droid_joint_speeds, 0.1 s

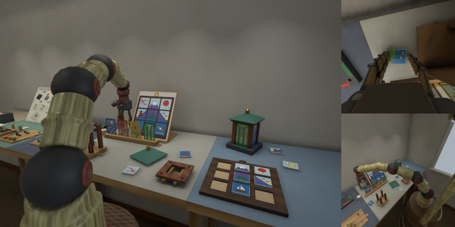R joints -20 39 27 42 0 71 36, 761 266 852, 1 0 -100, -27 -96 0, 66. Torso joints 65. Base. Camera -219 -323 1210, 93 27 -24, 27 -96 -2

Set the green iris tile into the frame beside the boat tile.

[-0.01, 0.00, 0.03, 0.03, 0.00, -0.06, 0.01, 0.68, 0.000, 0.000, 0.000, 0.00]
